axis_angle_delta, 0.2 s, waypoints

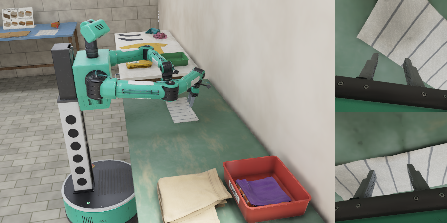R 651 -10 50, -26 0 -97, -3 -100 1, 64. L 527 95 71, 7 4 -100, 44 -90 -1, 51. Base. Camera 222 -1931 968, 13 89 -45, 99 -16 -3

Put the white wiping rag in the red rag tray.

right position: -0.1 0.1 -0.3; rotation: -0.08 -0.66 0.75 0.7
left position: 0.3 -3.0 -0.2; rotation: 0.06 -0.13 -0.99 7.6; gripper: 5.7
